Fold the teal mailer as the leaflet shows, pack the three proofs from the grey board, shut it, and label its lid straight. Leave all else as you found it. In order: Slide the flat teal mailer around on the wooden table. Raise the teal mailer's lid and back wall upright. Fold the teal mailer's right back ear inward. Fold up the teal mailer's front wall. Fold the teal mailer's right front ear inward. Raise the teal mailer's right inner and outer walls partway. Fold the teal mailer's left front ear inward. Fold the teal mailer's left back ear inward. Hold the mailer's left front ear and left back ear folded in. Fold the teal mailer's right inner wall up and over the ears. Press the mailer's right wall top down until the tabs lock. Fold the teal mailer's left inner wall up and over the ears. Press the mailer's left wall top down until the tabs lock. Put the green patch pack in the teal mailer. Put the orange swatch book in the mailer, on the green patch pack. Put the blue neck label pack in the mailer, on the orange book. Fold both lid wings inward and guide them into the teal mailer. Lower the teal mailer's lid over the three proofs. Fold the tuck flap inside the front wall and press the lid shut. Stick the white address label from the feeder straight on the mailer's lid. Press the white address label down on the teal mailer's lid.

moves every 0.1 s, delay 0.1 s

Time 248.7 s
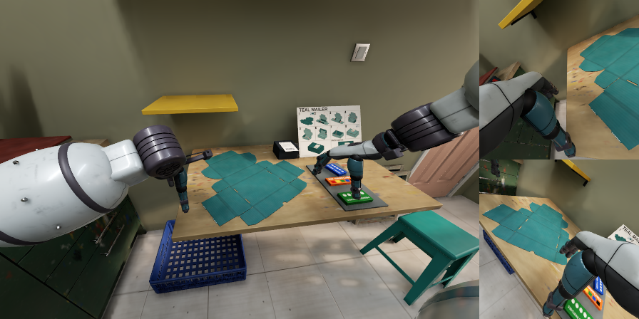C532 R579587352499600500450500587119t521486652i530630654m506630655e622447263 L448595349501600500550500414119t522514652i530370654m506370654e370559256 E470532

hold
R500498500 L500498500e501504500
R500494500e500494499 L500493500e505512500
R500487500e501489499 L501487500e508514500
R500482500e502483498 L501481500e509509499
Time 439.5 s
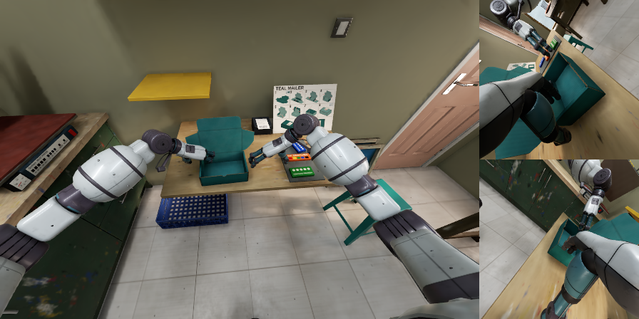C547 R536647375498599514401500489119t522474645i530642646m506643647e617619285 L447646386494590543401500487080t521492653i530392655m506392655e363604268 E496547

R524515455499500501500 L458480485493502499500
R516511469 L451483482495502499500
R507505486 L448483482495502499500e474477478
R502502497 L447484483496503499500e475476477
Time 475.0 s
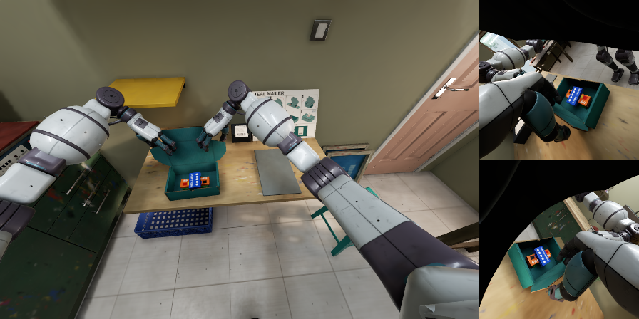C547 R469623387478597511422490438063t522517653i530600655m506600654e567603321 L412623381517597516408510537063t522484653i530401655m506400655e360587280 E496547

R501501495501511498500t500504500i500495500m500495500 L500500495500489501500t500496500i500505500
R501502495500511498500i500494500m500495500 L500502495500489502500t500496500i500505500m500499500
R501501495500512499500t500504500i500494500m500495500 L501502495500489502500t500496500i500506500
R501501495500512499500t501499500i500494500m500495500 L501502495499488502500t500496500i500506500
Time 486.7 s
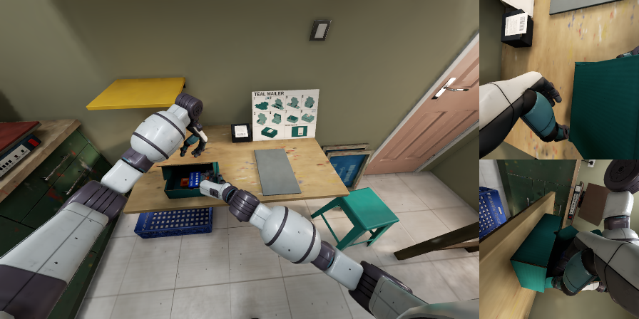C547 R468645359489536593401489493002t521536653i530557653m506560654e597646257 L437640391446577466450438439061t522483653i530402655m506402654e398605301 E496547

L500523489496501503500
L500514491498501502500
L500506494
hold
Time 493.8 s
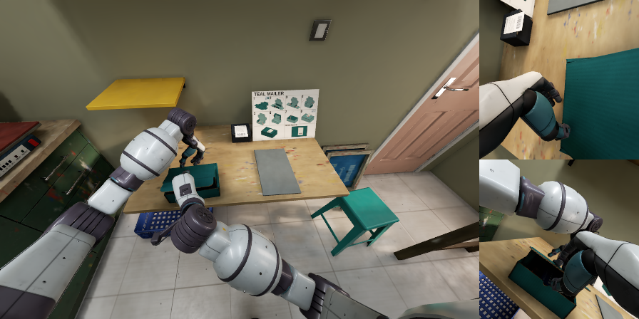C547 R449633330483587547470450581031t522533653i530584655m506583655e561656251 L435649382453584473448449431059t523481653i530402655m506402654e390613288 E496547

R500535488e515503480 L497503495509500493500
R500533491m499499499e513502482 L497504495509500493500
R500530493e511501484 L499502496508500494500
R501528493500500500500e511501486 L498502497506500496500
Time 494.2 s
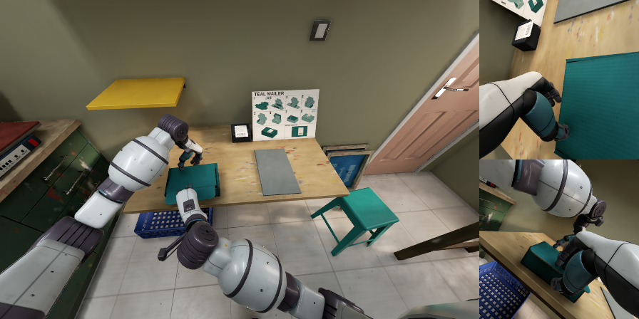C547 R449647325483587547470450581031t522533653i530583655m506584655e568657242 L434651381462591483444463426060t522482653i530402655m506402654e384617279 E496547

R501525493
R500523494
R500524494m501496499
R499523495m501496500 L500501501498500501500
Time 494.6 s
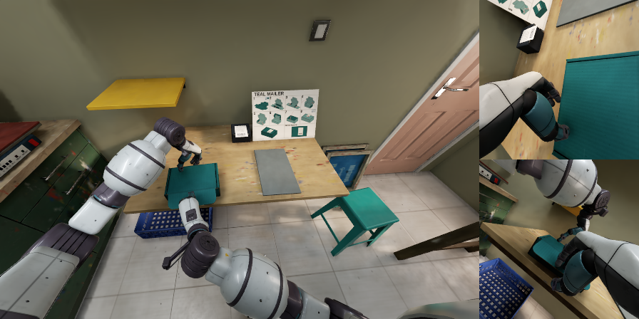C547 R449657322483586547470450581031t522533653i530583655m505585654e571658237 L434651380464592487444467424060t521483653i530402655m506402654e382619276 E496547

R497519498m501496500 L501499502495500503500
R496510501e500500502 L503498504492500506500
R496498504m500501501 L504497506488500509500
R497487507 L504497506487500510500
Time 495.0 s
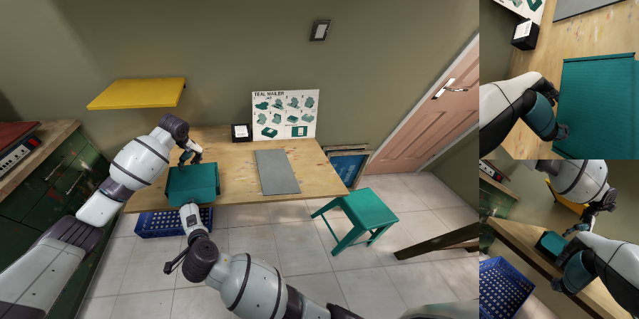C547 R449663321483586547470450581028t522533653i530583655m506579653e572658234 L435650381458588479446457428061t521482653i530401655m506402654e385617280 E496547

R497480510m500505502 L504497505488500509500
R496476513m500506502 L502498502491500507500
R496475517502500501500m500507502 Li501503500
R497477521505500502500m499510503e496497519
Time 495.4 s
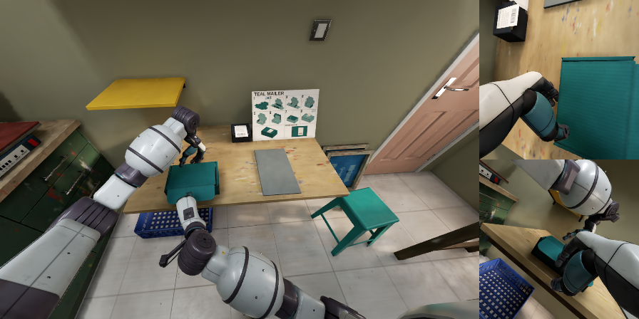C547 R447656324483587547470450581026t522533653i530582654m506576652e568658237 L435649382449579467452441435062t521482653i529398655m506402654e392612291 E496547

R497482523507500503500i500503501m499512504 Li502508500
R497487524510500503500m499513504 L501501498i502510500
R498490522513500504500i500501500m499512504 Li502510500
R498490519515499506500m499510503 Li502509499
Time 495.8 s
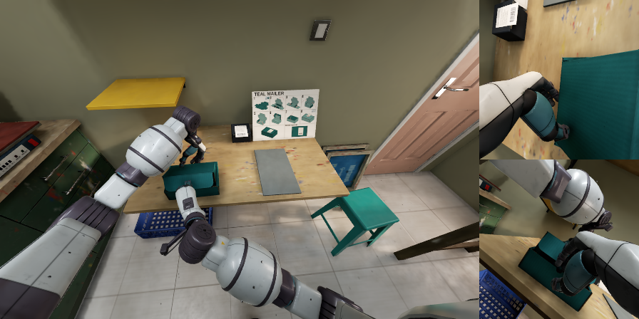C547 R446648334480580557472439575030t522533653i530584655m506582654e567657243 L435649382448579466452441435062t521483653i530400655m506402654e393612292 E496547

R498488517517499507500 Li501507499
R499490513514500505500e505500499 Lt502497500
R499494507m500508502 Lt504495500
Lt506494500i500502500
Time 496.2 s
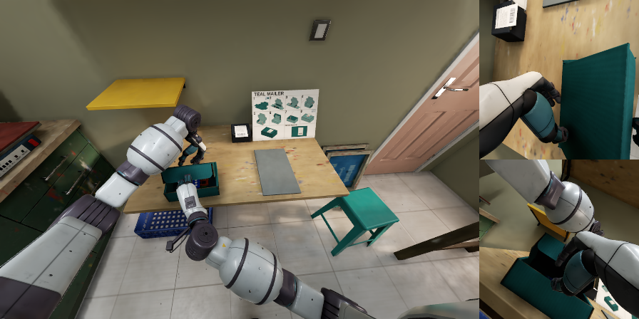C547 R445644340474565571477424561030t522533653i530583655m505584655e569657242 L435648382448578465453440436062t517486653i531405654m506402654e393611293 E496547

Lt507493500i500501500
Lt508493500i500500501
R499501502501499500500 L498505498t509492501i500499501
R498505502 L496506498502499498500t510491501
R498508501500499500500 L495507498503498497500t510491501i499499500
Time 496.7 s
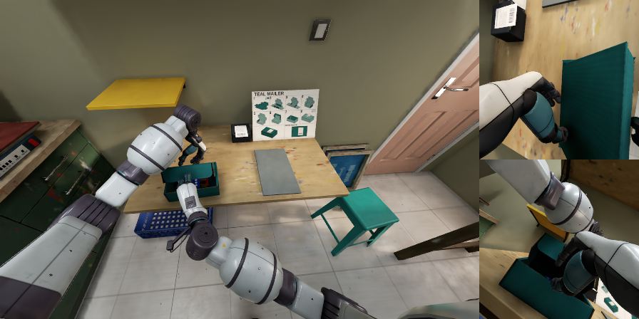C547 R445644341474565572477424560031t522533653i530583655m505584655e570657243 L435648382447578465452439436062t517486653i531405655m506402654e393611293 E496547

R498509500m501506501 L495507498504498496500t510491500
R498509500499499500500 L496507498505499496500t510491500i499498499
R499508499498499499500 L496507497505499496500
R499506499498499499500m500506502 L497507497505500496500t508490500
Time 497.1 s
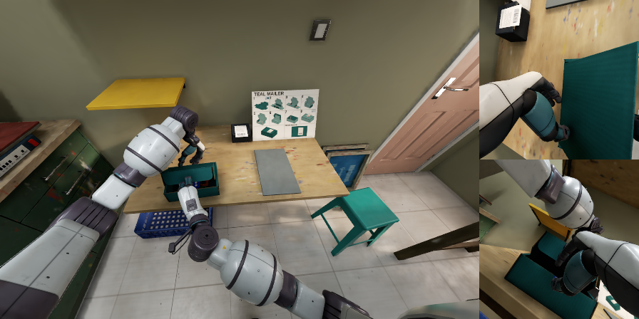C547 R444649340473565571477424561031t522533653i530583655m506584655e570657241 L434648383450580467452443434061t521484654i530403655m506402654e391612291 E496547

R499505498 L497508497505500496500t507490499e488505486
R499504498m500505502 L497508497505500497500
R499503498 L497508497505499496500t506489499
R500501498m500505501 L497508497505499496500t505490499
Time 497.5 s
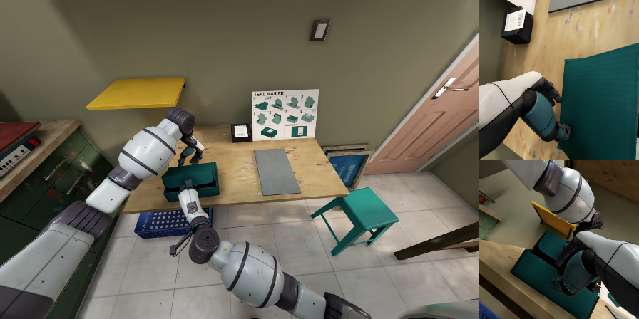C547 R444652339473567569476425562031t522533653i530583655m506584655e571657240 L434648382453583471450447431061t523484653i529402654m506402654e388612289 E496547

R500499498 L497508497505500496500t505489499
R499498498 L497509497
R499497499499500499500 L497510497504500497500t504489499
R500496499e501499504 L497510498504500497500t504490500
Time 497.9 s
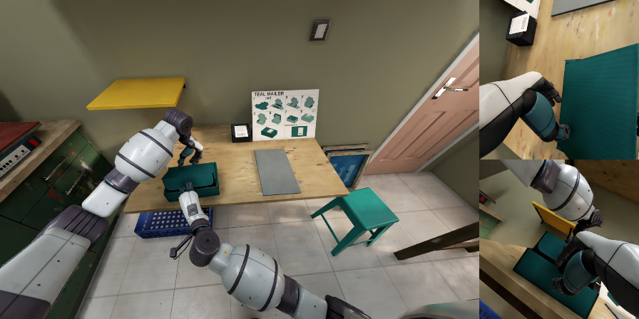C547 R445653337473567569476426562030t522533653i530583655m506583654e571658238 L434648382455585474449451429060t523483653i529402654m506402654e387613286 E496547

R500495500 L497510498504500496500
R499495500500500500500 Lt504490500
Rm499508502
hold
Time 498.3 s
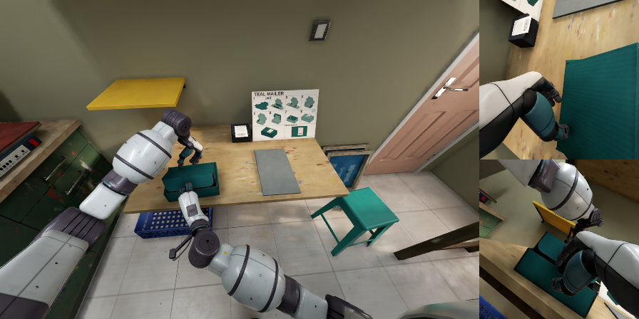C547 R445652336474568568476427564030t522533653i530583655m506582654e571658239 L434648382457587476448454428059t521481653i529402654m506402654e386614285 E496547

Rm499509503
Lt506492500
R499497504
R499496507m500509503 Lt507493500
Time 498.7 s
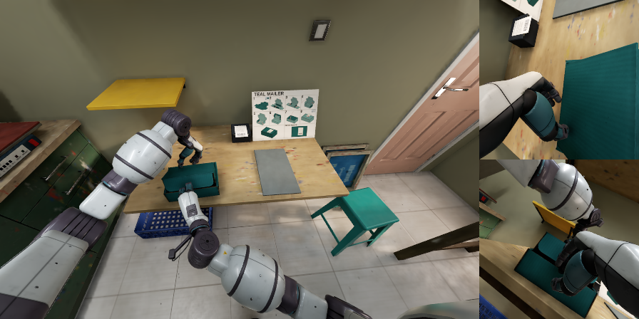C547 R445652336474568568476427564030t522533653i530583655m506582654e571658239 L434648382457587476448454428059t521481653i529402654m506402654e386614285 E496547

R499495509m500510502 L497511497503500498500
R498495509 L497511497504500497500
R498495508 L497512496504499496500
R499495506 L496513496505499496500t508493500
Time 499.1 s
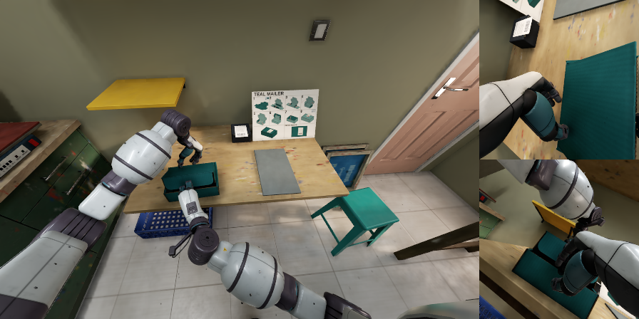C547 R444652338474568568476427564030t522533653i530583655m506582654e570657240 L434648382457588477447456428059t520481653i529402654m506402654e385614284 E496547

Rm500511503 L496514495505500496500t508494501
R499496504 L495515495505500495500t509494501
L495516495506500495500t510495501
Rm499511502 L494518495506500495500
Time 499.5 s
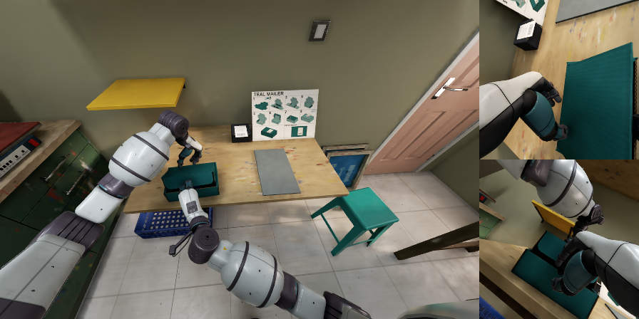C547 R444652338473568568476427564030t522533653i530583655m506582655e570657241 L434647382460589480446460426059t519481653i529402654m506402654e384615283 E496547

R499496503m499512502 L494519494505500495500t512495500
R499497502 L493520495505500495500
R499497502 L495518496505500495500t515493500
hold
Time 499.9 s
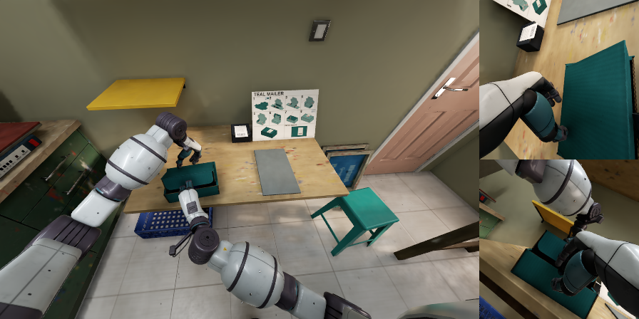C547 R444652338473568568476427564030t522533653i530583655m506583655e570657240 L433648382461591484445463425062t517484653i529402654m506402654e382616280 E496547

Rm499509502 Lt516490500
Rm499508502 Lt515490500
Lt515489500
R499500503m500507502 Lt515488500
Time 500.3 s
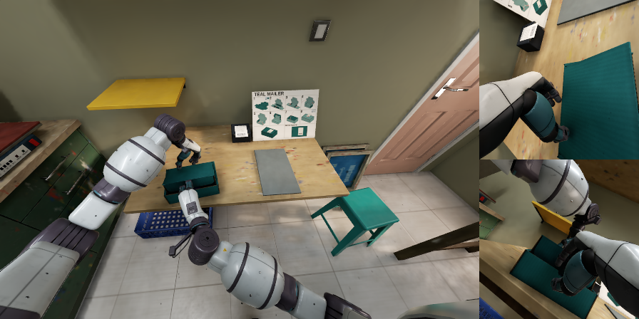C547 R445652338474568569476427563031t522533653i530583655m505585655e571658240 L433649382462591485445464425063t520485653i529402654m506402654e382616279 E496547

R500502502
R500504500m500506501 Lt515487500
R500504499
R500503498m500505501 L500512497t515486499
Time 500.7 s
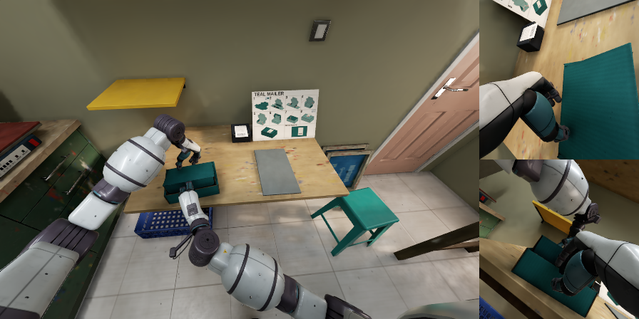C547 R445653337474568569476426563031t522533653i530583655m506585655e571658239 L433649381462591485445465425063t521485654i529402654m506402654e382617278 E496547

R501502497 Lt514486499
R501500496e504499501 Lt514486499
R502499496m499504501e504499501 Lt513486499
R502499497m500501500
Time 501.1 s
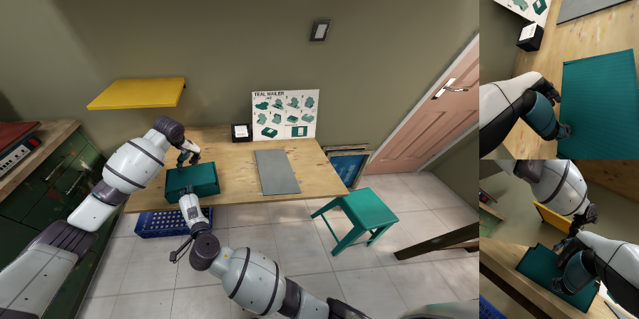C547 R445654334474568569476426563032t522533653i530583655m506587656e572658237 L433650381463592485444465425059t527481654i529402654m506402654e381617277 E496547

R501500498m500499499 Lt506489498
Rm500496499 Lt502493499
Rm500495499 Lt500494499
Lt499496499
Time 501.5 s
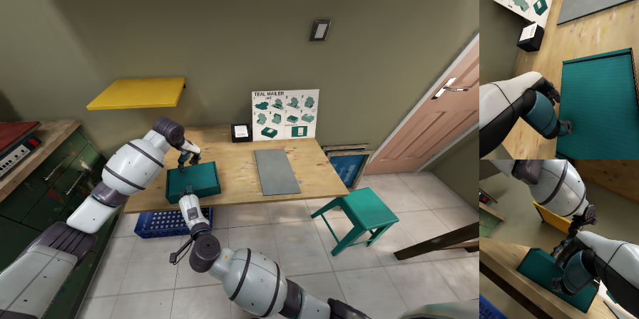C547 R446653333474568569476426563032t522533653i530583655m505586655e573658237 L433651380464592486444466424055t531477653i529402654m506402654e381618276 E496547

R503498504499499499500 Lt497497499
R509492509498498499500 Lt495497499
R512489514497499499500 Lt494498500
R508492516497499499500 Lt494499500
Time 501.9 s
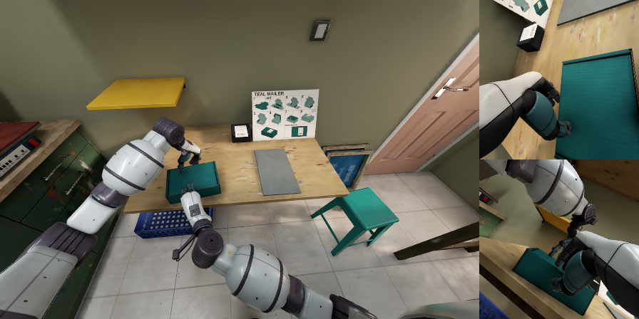C547 R448651336473569567474428564031t522533653i530583655m505583655e575657239 L433651380464592486445467424055t528478653i529402654m506402654e381618276 E496547

R503498515 Lt494500500
R499503513 L498502500t495500500
R498508508 L498500501t496501500
R499510503e501500501 L499499501t497502500
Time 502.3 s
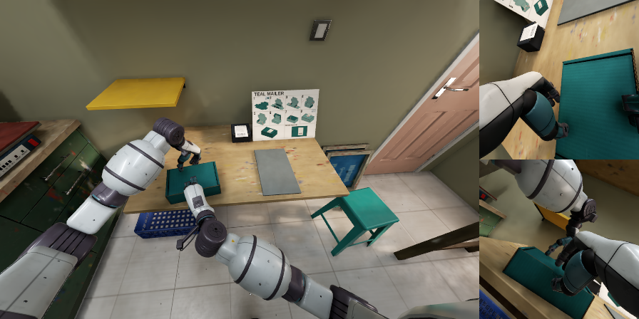C547 R449651341473571565473429565030t522533653i530583655m506583655e576656244 L433651380464592486445467424056t521478653i529402654m506402654e381618275 E496547

R500510500e502500500 Lt500503500
R500508500 L500499500t501503500
R500505500
hold
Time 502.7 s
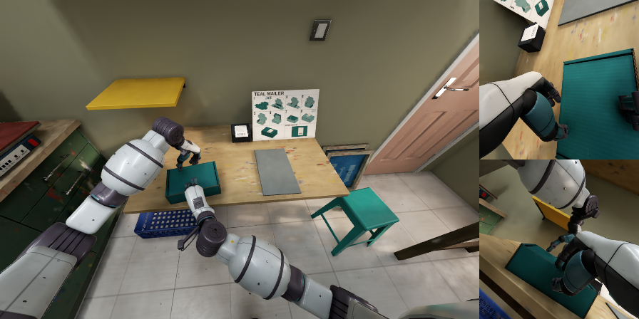C547 R449653342473571566473429565031t522533653i530583655m505584655e576656244 L433651381464592487444467424058t520481653i529402654m506402654e381618275 E496547

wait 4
Rm501498500
hold
L499501500
hold
hold
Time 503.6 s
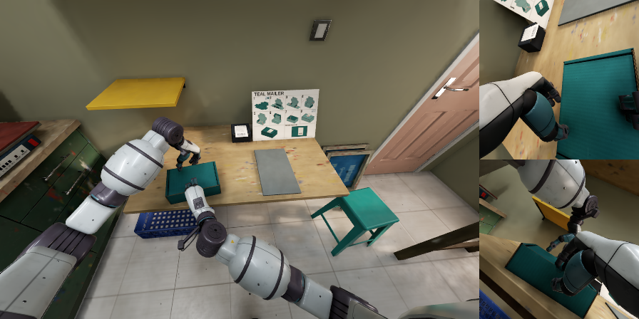C547 R449654342473570566473429565031t522532653i530584655m506584655e576656243 L432651381464592487444467423059t521482653i529402654m506402654e381618275 E496547

Rm500498499
R500501500t500498500i500502500m500500499 L500499500t500498500i500501500m500502500
R504493497t500497500i500503500m500501499 L498492502t500495500i500505500m500505500
R510482495 L496485504t500491500i500508500m500508500
R518474498i500501500m500502500e516495505 L495482502500502498500t500489500i500511500m500510500
R525473505501501501500e521493509 L496486498501505495500t500490500i500511500m500511500
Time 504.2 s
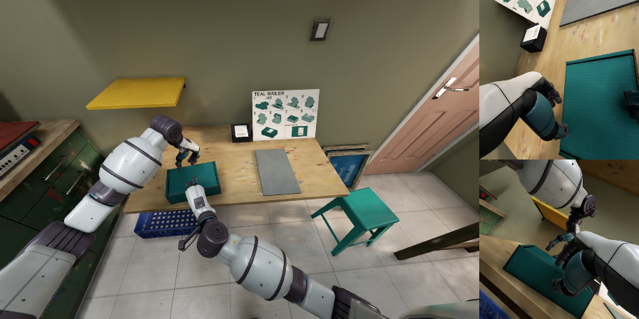C547 R451650341473571566473429565035t521530653i530586655m506585654e578655243 L432647381464593487444468424050t521477653i529407654m506406654e381616276 E496547

R531478517502502501500m500501501 L496492495501508492500t501499500i500501500m500501500
R533484526502503500500 L495496492501511489500t501487497i500508498m500505498
R534490534503504500500 L494496491502513488500t500501500i501501500m500502500
R534496537504505501500e518491509 L495497490502513487500t500499501i500503501m500504501
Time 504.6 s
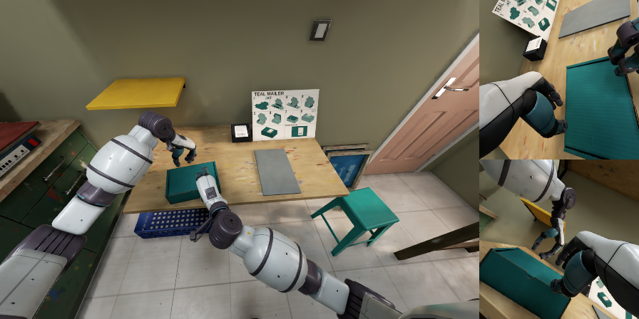C547 R463640347474569568475428564036t521530653i530586655m506586655e587652247 L430643380473596492433476430034t522468653i529415654m506414654e376615273 E496547

R534500539504505501500e517491509 L495497489502513487500t500499500i500500501m500500501
R534502540504505501500e514492508 L495497490502513487500t502481495i500511497m500505498
R534503539503505501500 L493498489501512488500t500499500i500501500m500501500
R534503539503505501500 L491500488501511489500t500496499i500504499m500503499
